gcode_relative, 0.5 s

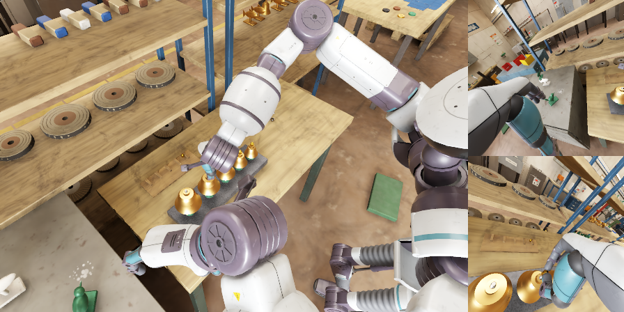R 712 2 180, 0 0 -100, 53 -85 0, 0, tips 24 43 133, 27 70 136, 9 55 79. L 594 399 437, 0 -1 -100, -97 -24 0, 119, tips 21 14 152, 30 -130 154, 6 -130 154. Base. Camera 445 544 992, 20 -61 -77, -94 -34 3

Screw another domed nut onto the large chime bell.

T1 G91 G1 X-0.5 Y0.1 Z-3.9 A-0.3 B0.0 C0.6 S0.1
